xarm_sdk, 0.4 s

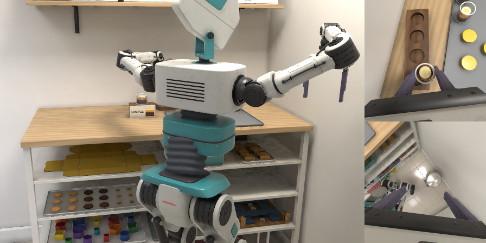R 340 -399 234, 0 0 -100, 0 -100 0, 128. L 571 514 71, 31 -16 -94, -43 -90 1, 59. Base. Camera -1274 -777 560, 81 53 -27, 55 -84 1
right.set_servo_cartesian([339.7, -399.0, 234.0, 180.0, 0.0, 0.0])
right.set_gripper_position(850)
left.set_servo_cartesian([571.1, 514.4, 71.3, 179.4, -20.2, -25.5])
left.set_gripper_position(389)
base.move(0.0, 0.0, 0.0)

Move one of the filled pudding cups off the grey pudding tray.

right.set_servo_cartesian([339.7, -399.2, 233.9, 180.0, 0.0, 0.0])
left.set_servo_cartesian([575.0, 554.3, 62.1, 180.1, -20.4, -24.2])
left.set_gripper_position(337)
base.move(-0.1, 0.0, 0.0)
